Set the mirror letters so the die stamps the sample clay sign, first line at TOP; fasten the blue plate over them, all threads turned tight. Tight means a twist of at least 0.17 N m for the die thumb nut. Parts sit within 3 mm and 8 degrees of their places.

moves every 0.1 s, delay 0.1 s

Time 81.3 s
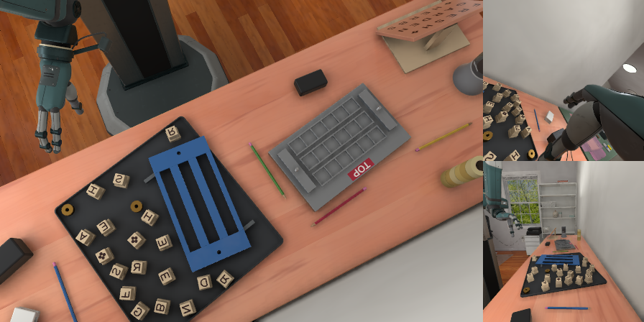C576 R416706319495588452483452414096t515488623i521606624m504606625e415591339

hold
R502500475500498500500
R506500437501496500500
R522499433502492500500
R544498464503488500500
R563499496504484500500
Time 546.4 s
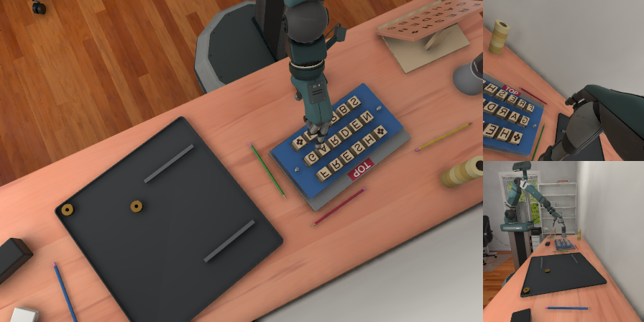C576 R542713326492600496532499405071t515488623i515605624m506543575e518609423

B548500500
B557500499
B563500499
B567500499
B566500500
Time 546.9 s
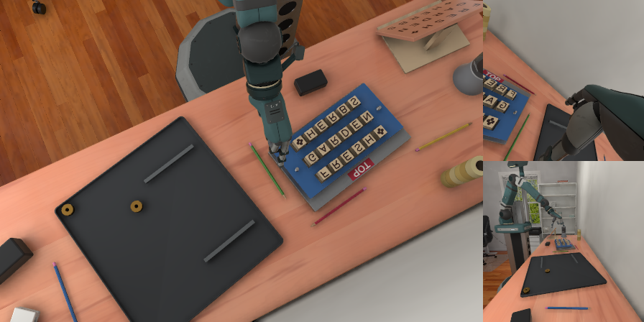C576 R519713314492600496532499405071t515488623i515605624m506543575e496609412

B563500500
B555500500
B546500500
B534500500
B520500500
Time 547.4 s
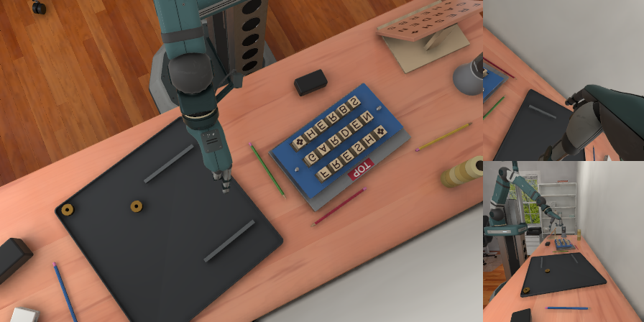C576 R492713301492600497532499405071t515488623i515605624m506543575e469609399

hold
hold
hold
hold
hold
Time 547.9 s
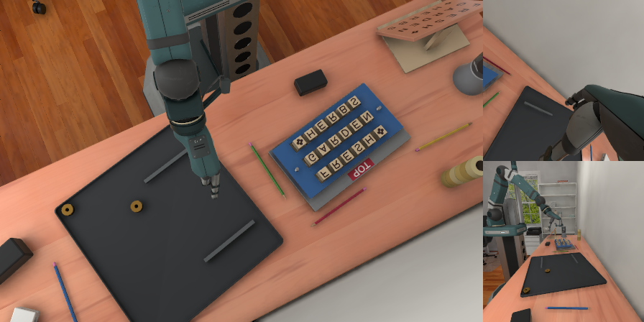C576 R488713299492600496532499405071t515488623i515605624m506543575e464609397

hold
hold
hold
hold
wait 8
R494505499500502500500t500513502i499494502
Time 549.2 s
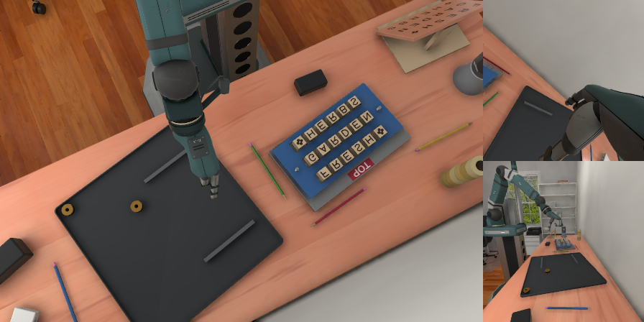C576 R488713299492600496532499405071t515488623i515605624m506543575e464609397

R488510497500503499500t500519502i499488502
R478519495500506499500i500488501
R469526493501509498500t500513500i500489500
R460533491501511498500t500512500i500491499
R454538489500512498500t500512500i500489500
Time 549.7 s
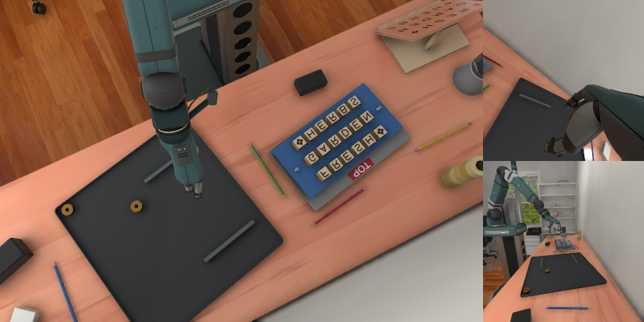C576 R478722297494600498522500403043t515508624i515590626m506543575e462611392

R452540489500513498500t500505500i500488500
R451540489500513498500t500503500i500489500
R452540490500512498500t500502500i500495500
R453540490500512498500i500497500
R456538491500511498500t501500500i500497500
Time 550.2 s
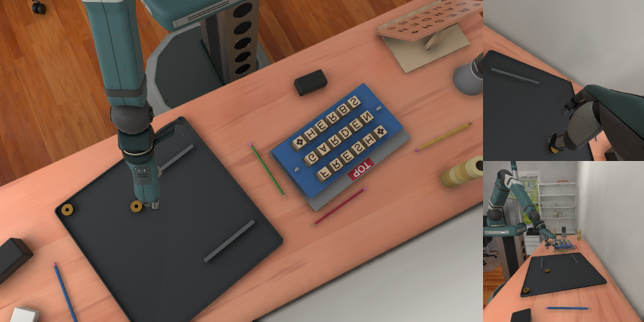C576 R455742291497600500501500400027t515517625i515576625m506543575e455622379

R460537492500510498500t501508498i501488498m500500498
R469536494500507499500t501505499i501495499m500500499
R477535495499505499500t499500500i500502500
R487528498499503500500t499497501
R494521500
